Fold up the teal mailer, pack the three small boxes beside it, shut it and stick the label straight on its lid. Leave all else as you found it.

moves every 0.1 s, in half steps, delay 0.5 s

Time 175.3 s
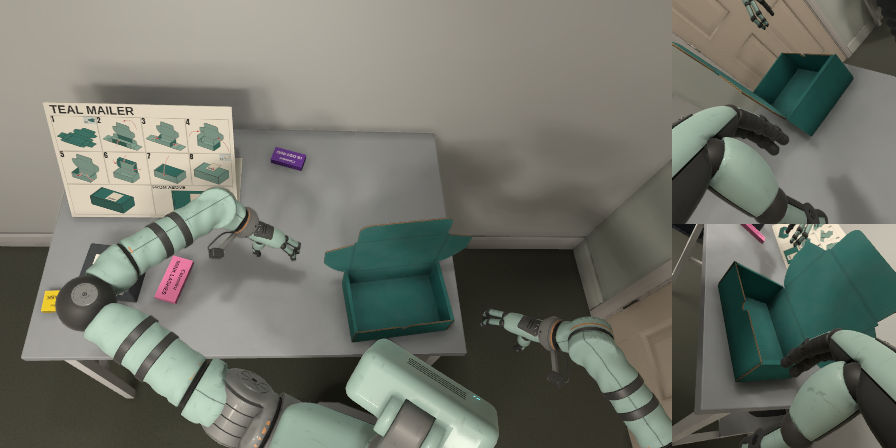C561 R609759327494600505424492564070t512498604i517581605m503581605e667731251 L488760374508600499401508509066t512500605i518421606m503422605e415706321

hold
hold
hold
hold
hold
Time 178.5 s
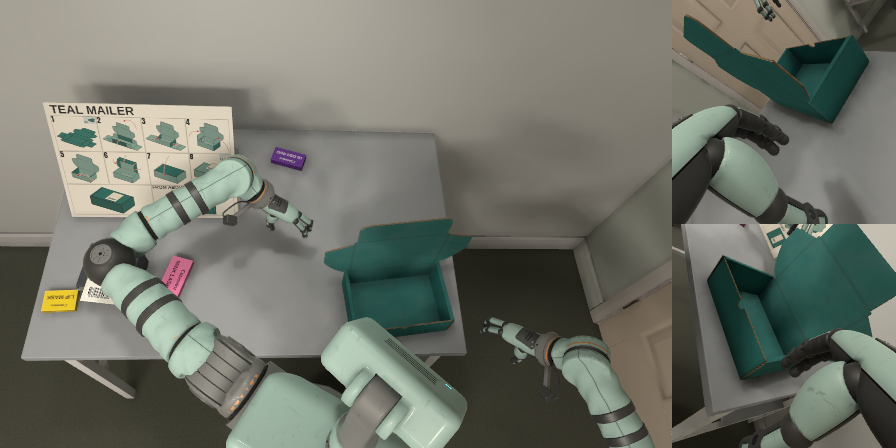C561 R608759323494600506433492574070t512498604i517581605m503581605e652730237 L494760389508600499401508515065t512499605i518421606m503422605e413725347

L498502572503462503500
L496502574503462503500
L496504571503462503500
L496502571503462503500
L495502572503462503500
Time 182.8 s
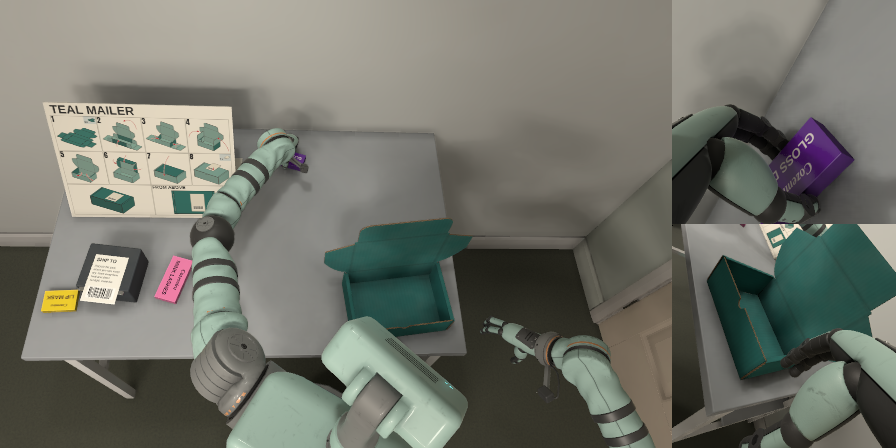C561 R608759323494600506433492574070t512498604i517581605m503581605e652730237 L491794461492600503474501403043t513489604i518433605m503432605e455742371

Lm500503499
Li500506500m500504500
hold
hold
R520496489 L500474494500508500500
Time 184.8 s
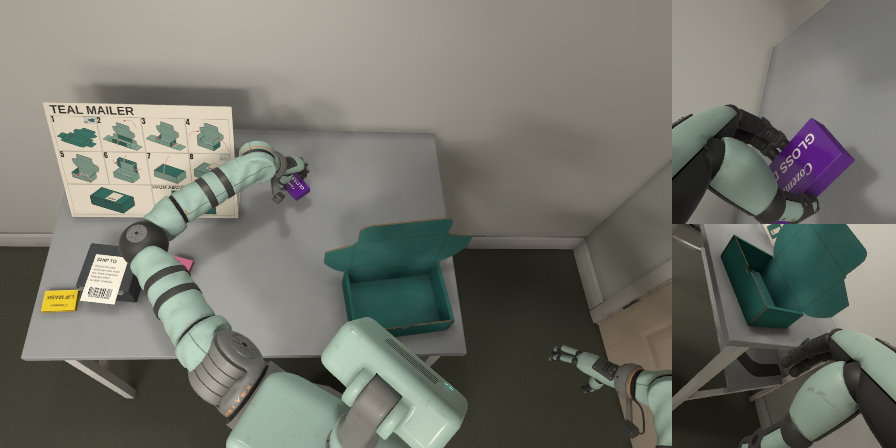C561 R642757308494600506433491574070t512498604i517581605m503581605e649722219 L495771425495600508423501437041t513488604i518435605m503434606e425729359

L502492467
L500496489499504499500
hold
hold
hold
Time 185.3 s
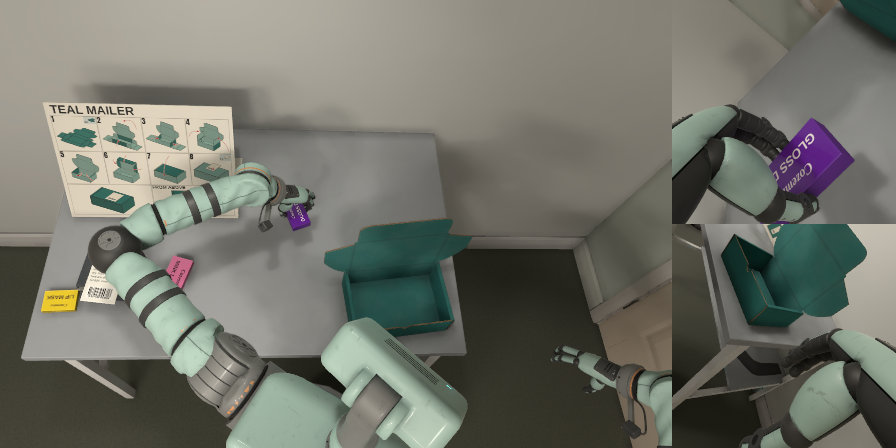C561 R643757308494600506433492574070t512498604i517581605m503581605e649721219 L498766402497600509408501461041t513488604i518435605m503434606e416718351

hold
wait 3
B500499504
B499497514
Lt502492499i499505499 B497494529
B496491543
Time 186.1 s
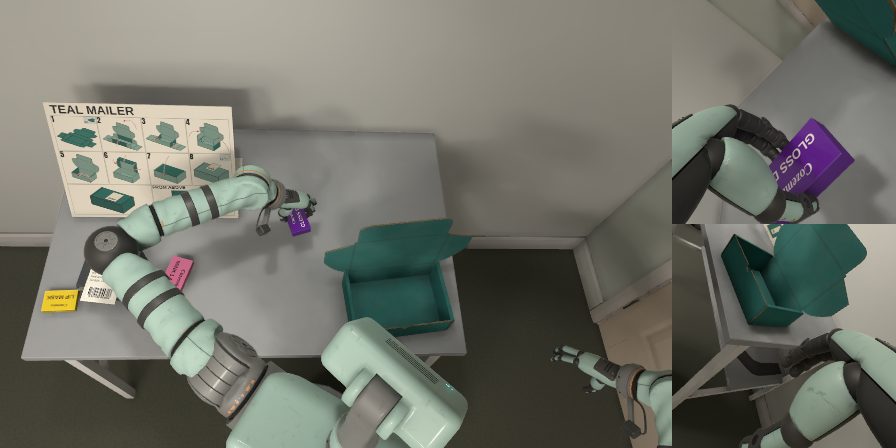C561 R643757308494600506433492574070t512498604i517581605m503581605e649721219 L498766400498600508407501464041t513488604i518435605m503434606e415717350

B496489554
B495487562
R500498497 L499498499 B495486567
Lt499492499 B495486569
B495486567
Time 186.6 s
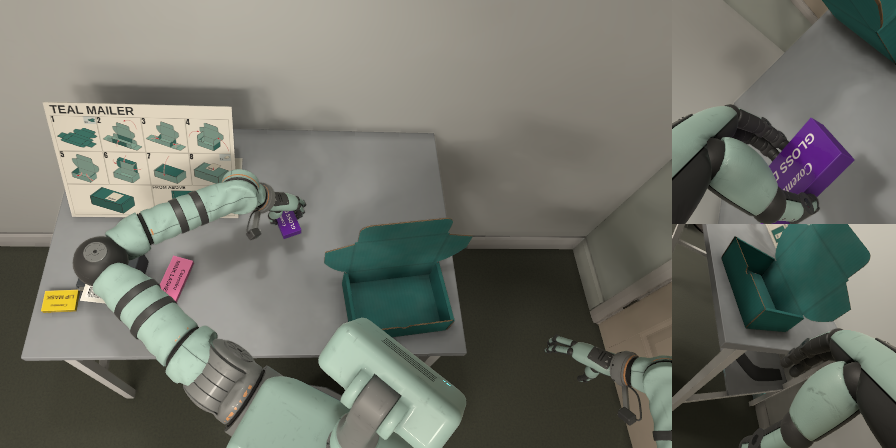C561 R640757315494600505428492569070t512498604i517581605m503581605e651721224 L490766397497600508409501458041t513488604i518435605m503434606e412717344

B495487560
B496489551
B497492539
B498495524
B499498510
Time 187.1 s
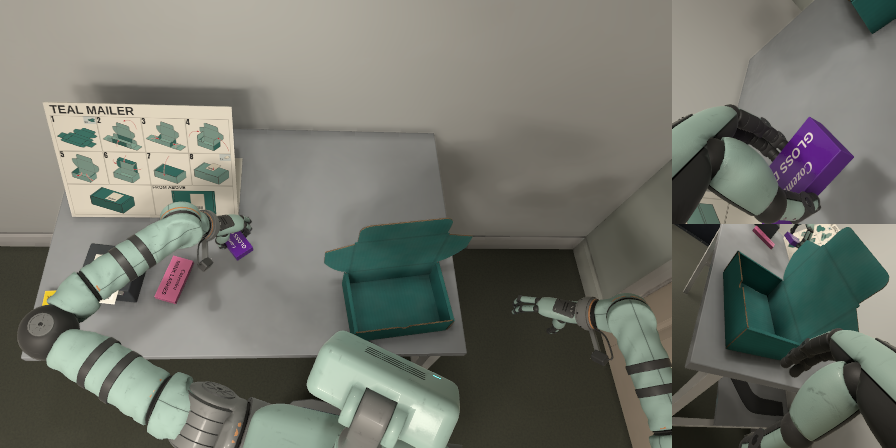C561 R626757339493600504413492549070t512498604i517581605m503581605e659721253 L460766381496600507422501437041t514488604i517435605m503435606e398717311

hold
hold
hold
hold
L524496485500504500500
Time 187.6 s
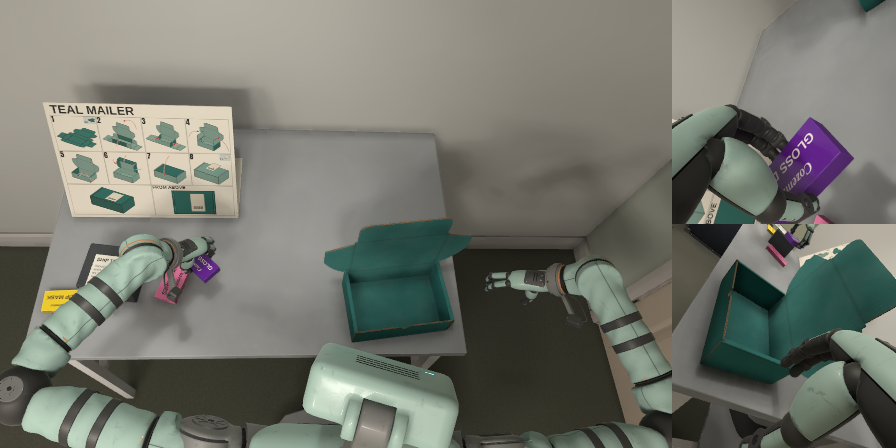C561 R615757351492600503407492535070t512498604i517581605m503581605e660721274 L445766368494600507433501426041t513488604i517435605m503435606e394717286

L550496471500508500500
L568494461500510500500
L580494458500512500500
L584494468500514500500
L585494484500516500500
L585494495499516499500
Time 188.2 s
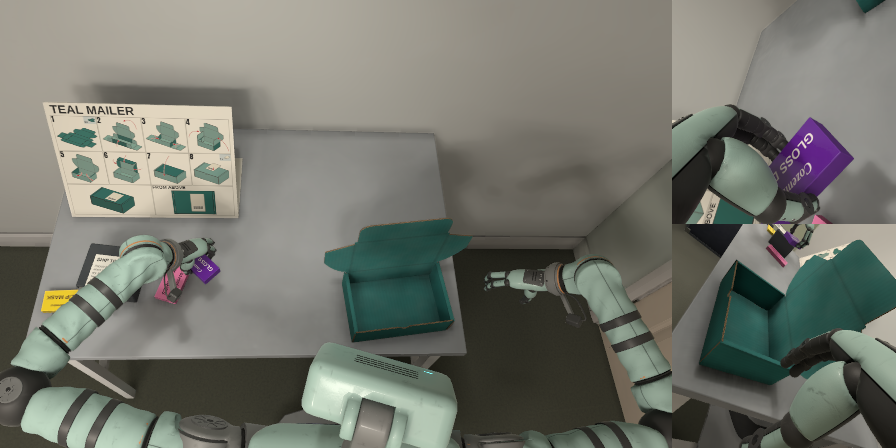C561 R615757351492600503407492536070t512498604i517581605m503581605e660721274 L447766367495600507432501427041t513488604i517435605m503435606e393717286

L589494500500514497500
L596494495501514499500
L599492490500514500500
L585492487500512500500t499492499m501503499
L567494485501508499500
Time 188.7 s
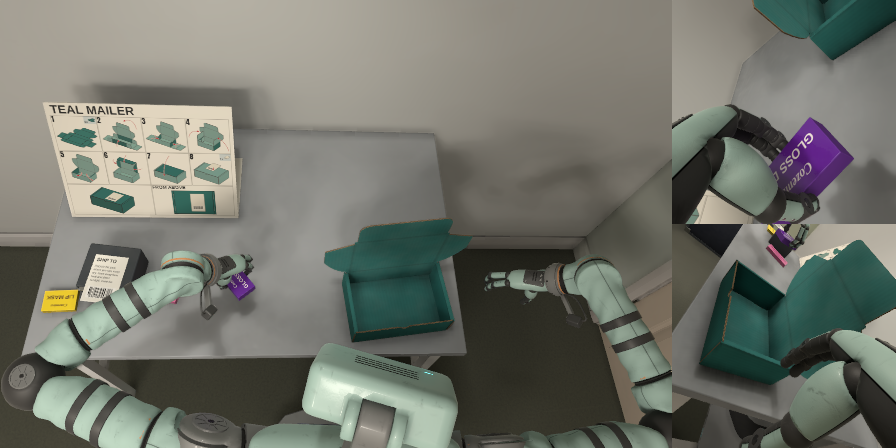C561 R615757351492600503407492536070t512498604i517581605m503581605e660721274 L469765359495600507423501436041t513488604i517435605m503435606e396723294

L557496484500508497500
L555496482500508497500
L555496479500508500500
L555496477500508500500
L557496475500506500500
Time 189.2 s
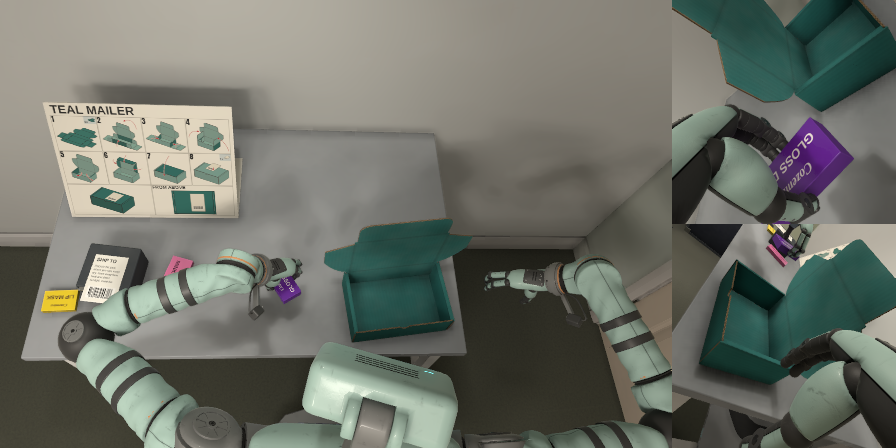C561 R615757351492600503407492536070t512498604i517581605m503581605e660721274 L494764357495600508416500446041t513488604i517435605m503435606e409733315

L558498474500508497500e552516533
L565500464500512497500e558520533
L570502457500514500500e565516535
L567504465500514500500
L564506479499514499500
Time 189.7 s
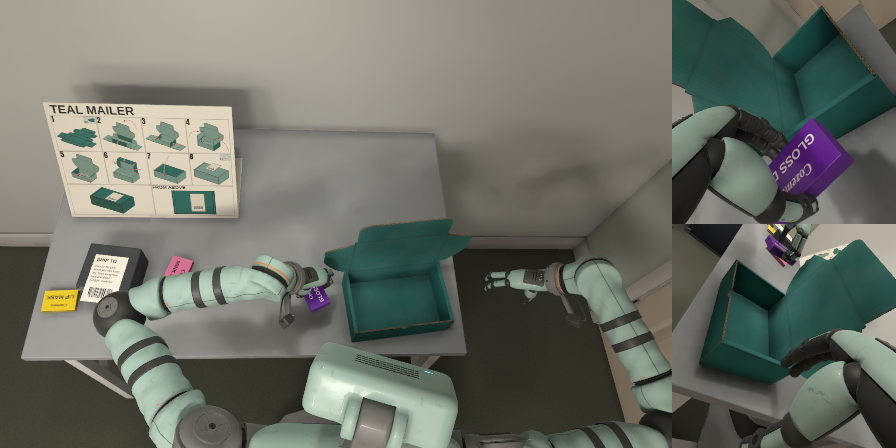C561 R615757351492600503407492536070t512498604i517581605m503581605e660721274 L511764352496600508412500453041t512488604i517435605m504434605e420735326

L573506506500514497500
L585506529501514499500
L589506539501514499500
L590506541501514499500
L584506538501514499500t501492499m500503499
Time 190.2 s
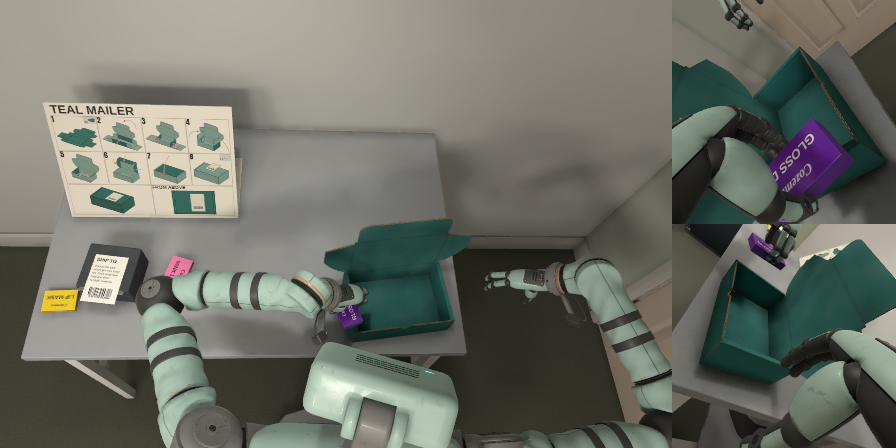C561 R615757351492600503407492536070t512498604i517581605m503581605e660721274 L530765343497600508407500463041t512488604i517435605m504434605e437738335

L577504533500512497500
L563502528500510497500
L548500523503508497500
L524498513
L506498503501500499500
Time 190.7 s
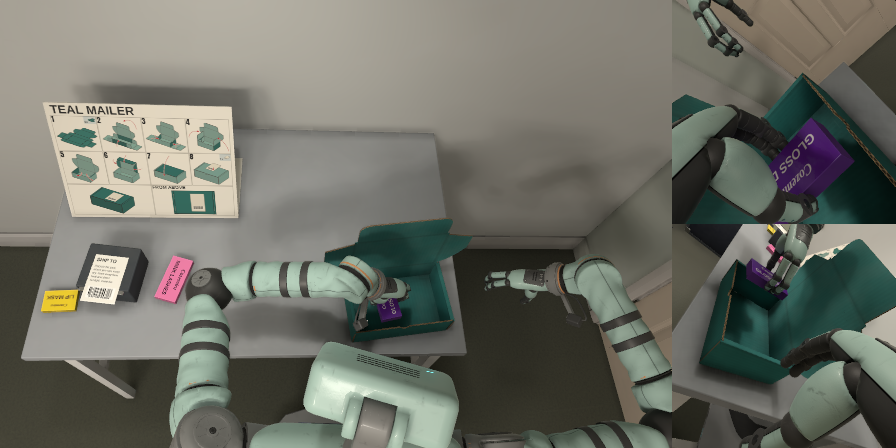C561 R615757351492600503407492536070t512498604i517581605m503581605e660721274 L553768350498600508403500476041t512488604i517435605m504434605e460740341

hold
L496496499
hold
hold
L497496500
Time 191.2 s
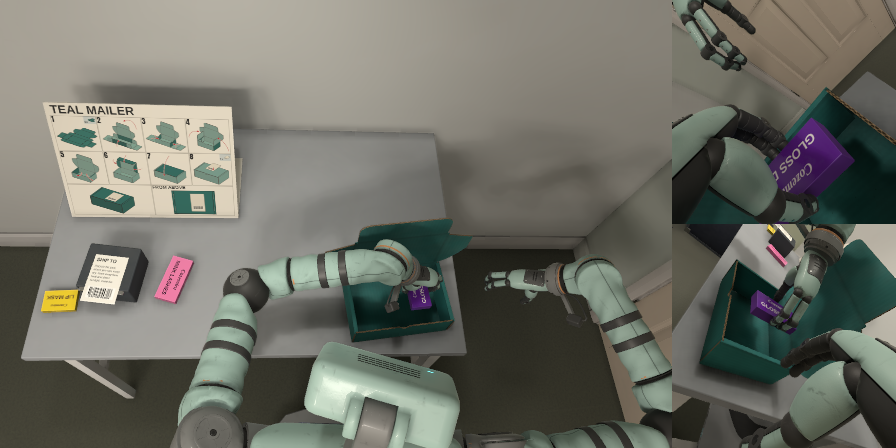C561 R615757351492600503407492536070t512498604i517581605m503581605e660721274 L570769357499600509401500484041t513488604i517435605m504434605e475740341

hold
L496496499
hold
hold
L499496499
L499506499
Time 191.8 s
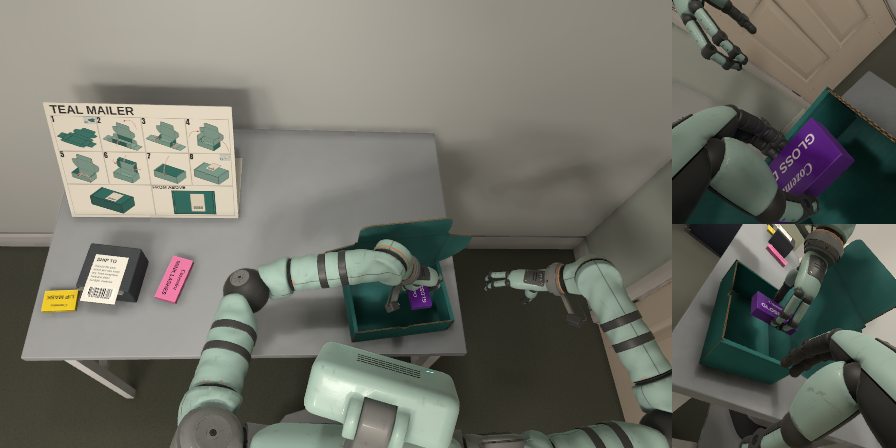C561 R615757351492600503407492536070t512498604i517581605m503581605e660721274 L569769357499600509401501484041t513488604i517435605m504434605e475740341

L500526500
L500546500e506538486
L499564499
L500568497
L500562497t502491500i501505500m499503500
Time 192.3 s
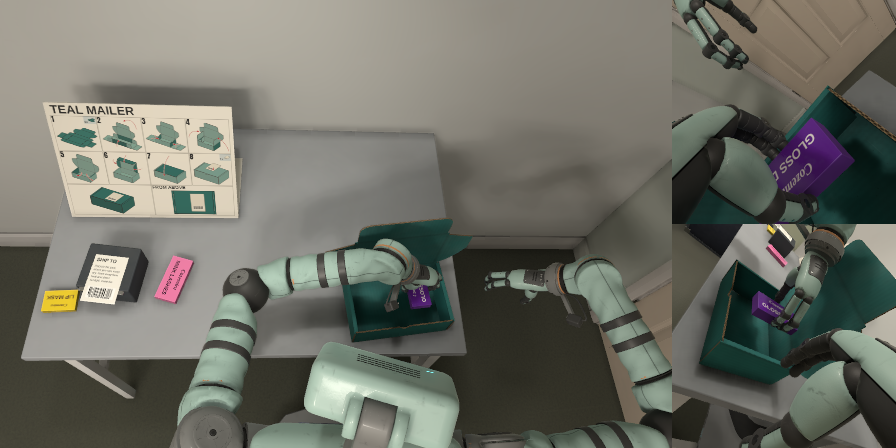C561 R615757351492600503407492536070t512498604i517581605m503581605e660721274 L569769358499600509401501484041t513488604i517435605m504434605e475740341

L497548497
L496534499
L499520499
hold
L497498497t500492499
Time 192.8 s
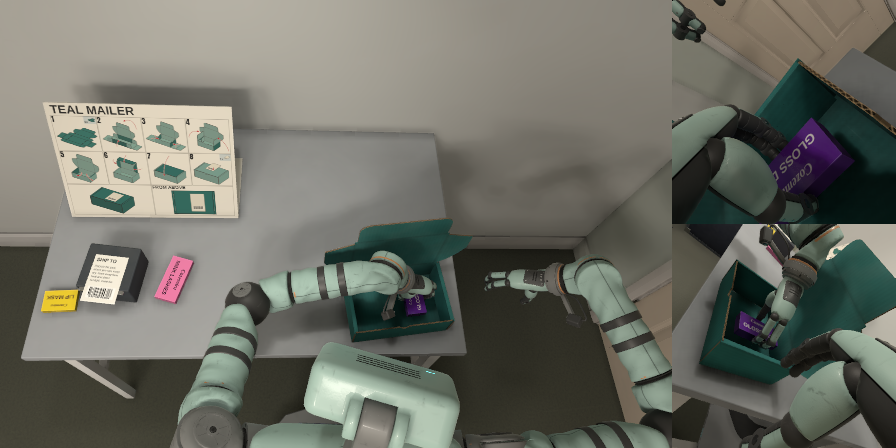C561 R615757351492600503407492536070t512498604i517581605m503581605e660721274 L570785358499600508401501484041t513488604i517435605m504434605e475750337

hold
hold
Lt500496500i500503500m500501500
Lt500499500i500499500m500499500
Lt500501500
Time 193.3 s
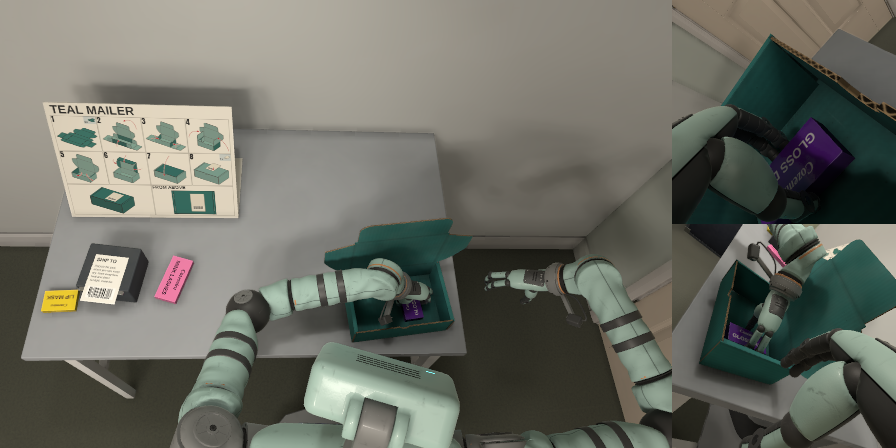C561 R615757351492600503407492536070t512498604i517581605m503581605e660721274 L570793358499600509401501484041t514488605i518434606m503434605e475755335

Lt500501500i500498500m500498500
Lt500502500i500498500m500498500
Lt500503500i500497500m500497500
Lt500504500i500496500m500496500
Lt499503500
Li499498500m501498500
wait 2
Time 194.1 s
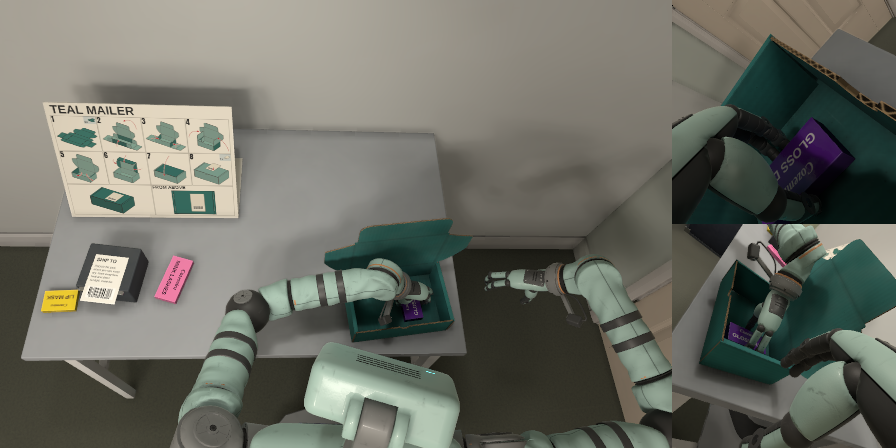C561 R615757351492600503407492536070t512498604i517581605m503581605e660721274 L570793358499600509401501484045t514490605i518432606m503432606e475755335

hold
L499486499t500507500i500493500m500493500
L499472499
L497454497
L497438497
L499422499
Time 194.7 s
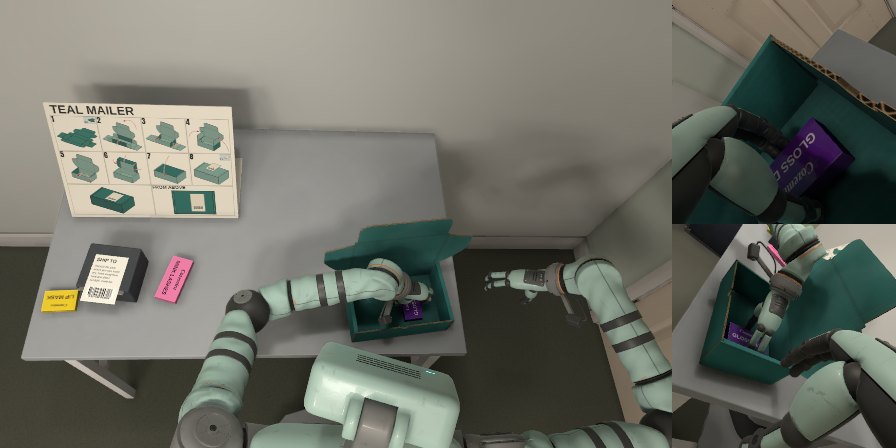C561 R615757351492600503407492536070t512498604i517581605m503581605e660721274 L570793358499600509401501484052t513493605i518428606m503428606e475755335

L497412497500502500500
L485412493500504500500
L466420485500506500500
L437448472500508500500
L411476464500508500500
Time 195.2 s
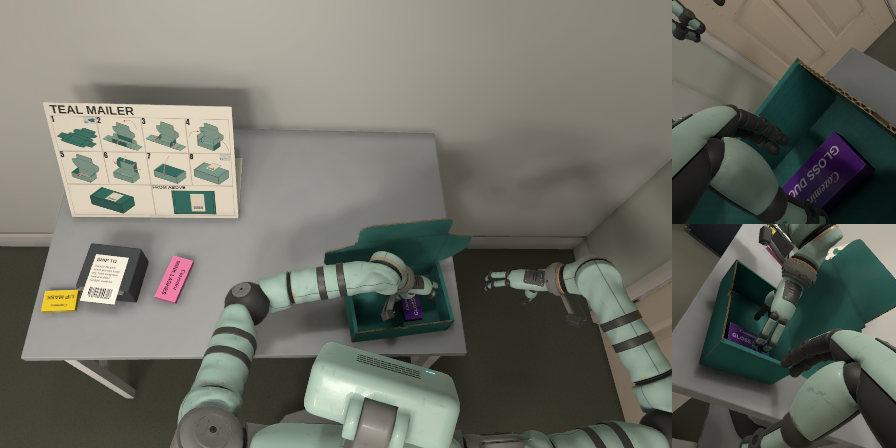C561 R615757351492600503407492536070t512498604i517581605m503581605e660721274 L570781358500600509401501484065t513500605i518422606m503422606e475750337

L400492461500508500500
L399498459499508501500
L400500458499508501500e407512476
L400502458499508501500e407514468
L400502458497506503500e406506461
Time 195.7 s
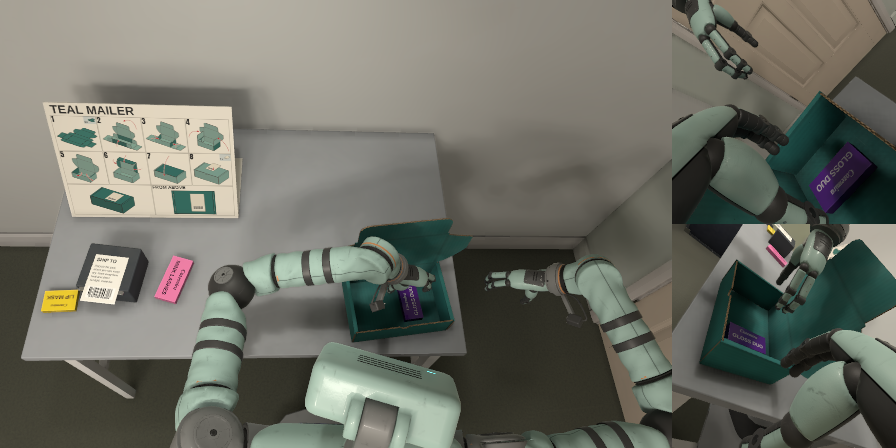C561 R615757351492600503407492536070t512498604i517581605m503581605e660721274 L560763354500600510401501489066t513500605i518422606m503421606e468738341

L399502462497506503500
L405502483499508501500
L415502505499508501500
L428502512499506501500
L436500509499504501500
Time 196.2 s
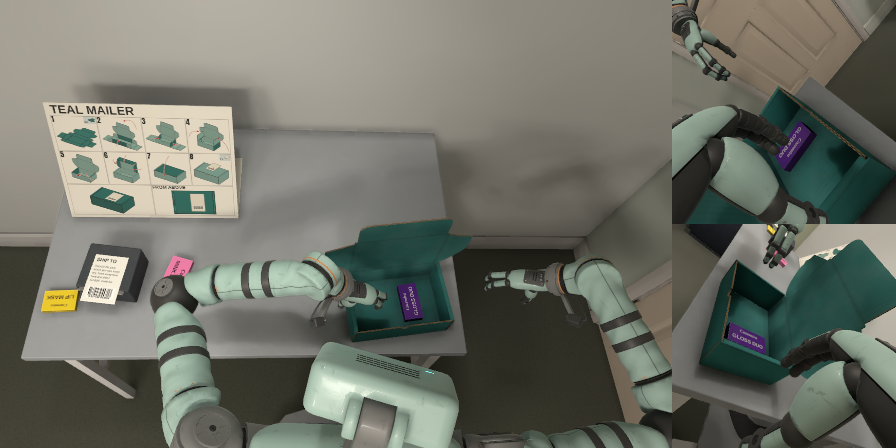C561 R615757351492600503407492536070t512498604i517581605m503581605e660721274 L532763343501600510400502496066t513500605i518422606m503421606e441741336

L442500506499504501500
L441500505500504500500
L421500502500504500500e450496443
L400502497500506500500
L397502500500508500500
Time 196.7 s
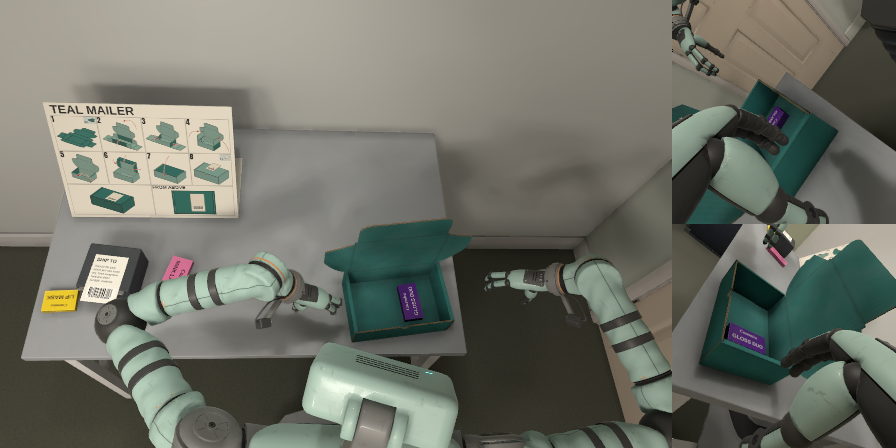C561 R615757351492600503407492536070t512498604i517581605m503581605e660721274 L509763342501600509400501503066t513500605i518422606m503421606e419739323

L402500506500508503500
L405502523500506503500
L405502537499506501500
L403502544499506501500
L403502544501506501500
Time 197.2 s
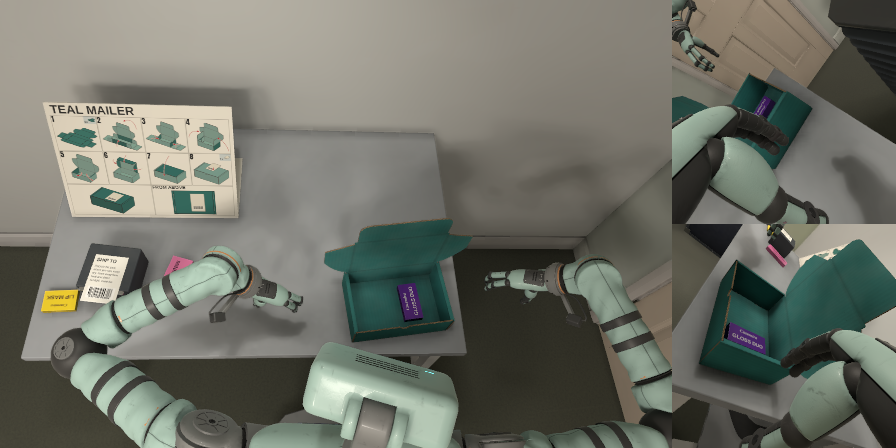C561 R615757351492600503407492536070t512498604i517581605m503581605e660721274 L487764343503600509400502508066t513500605i518422606m503421606e404737307

L403502544501508501500
L403500544500506503500
L403502544500506503500
L403506544500508503500
L415524539501508501500
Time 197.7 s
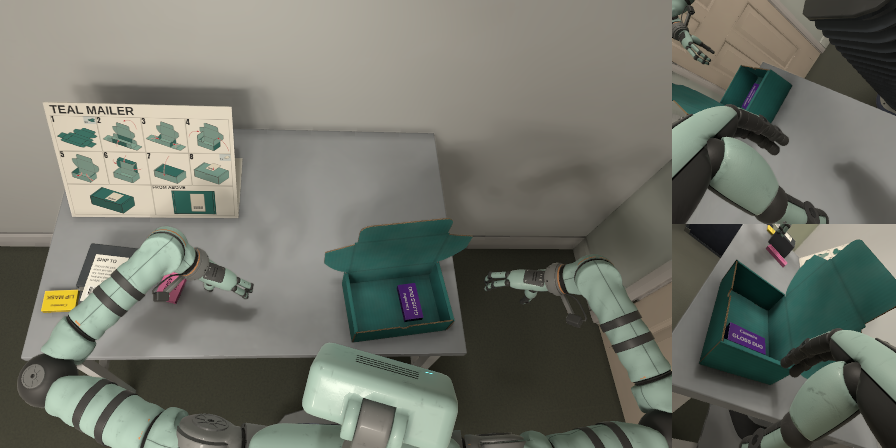C561 R615757351492600503407492536070t512498604i517581605m503581605e660721274 L460765352503600508401502514066t513500605i518422606m503421606e397731295

L430542532501506501500
L456552518500506503500
L483548505
L496528501500502503500
hold
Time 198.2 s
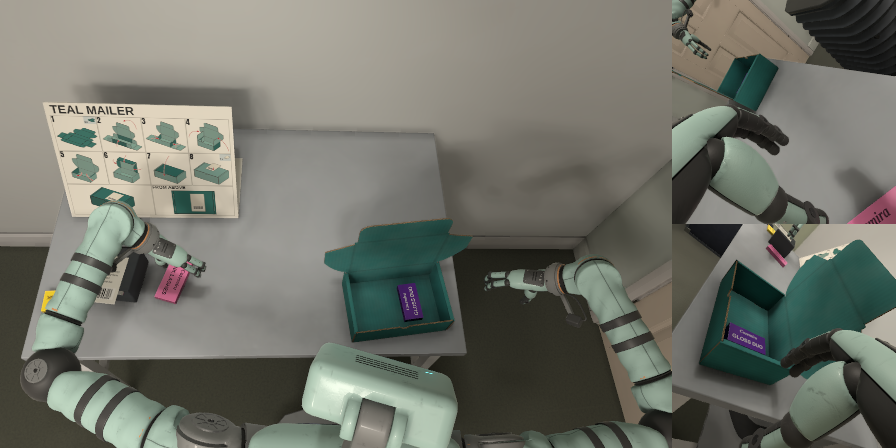C561 R615757351492600503407492536070t512498604i517581605m503581605e660721274 L434766365504600508402502521066t513500605i518422606m503421606e397730297

L500498497
L500498497
hold
hold
L501498499
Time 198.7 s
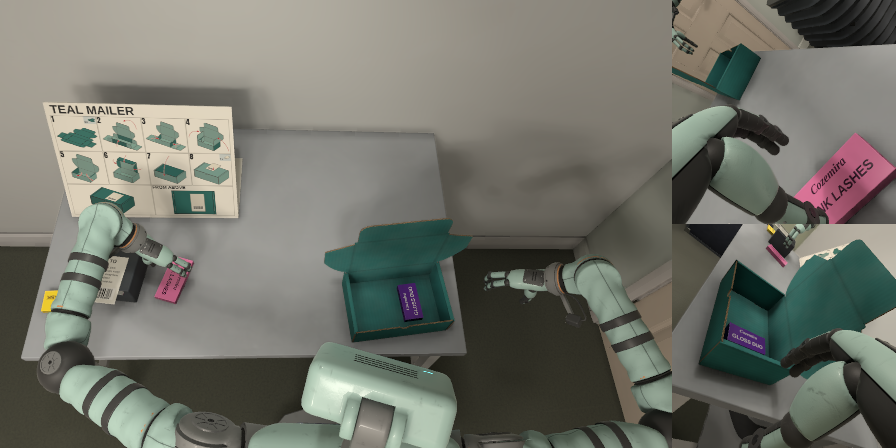C561 R615757351492600503407492536070t512498604i517581605m503581605e660721274 L426777368504600508403502526066t513500605i518422606m503421606e400736301

L503498497
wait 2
L500518497
L500540497
L499552499
L499556499
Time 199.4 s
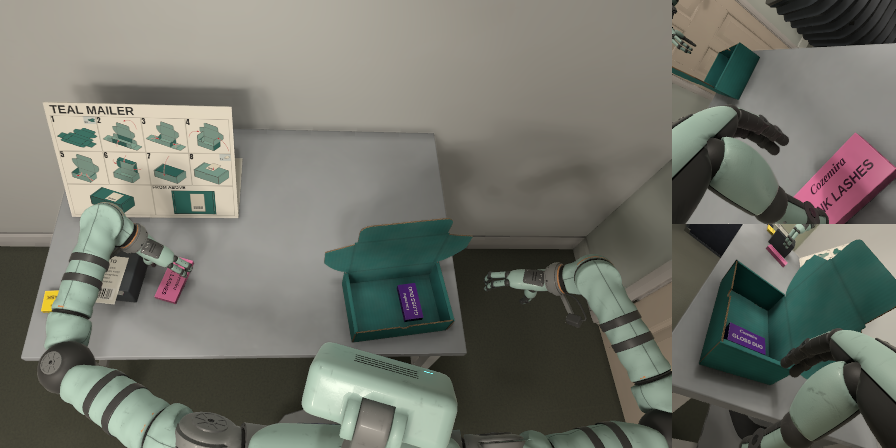C561 R615757351492600503407492536070t512498604i517581605m503581605e660721274 L426778368503600508403501525066t513500605i518422606m503421606e400736301

L500548497
L500534497
L500514497
hold
hold
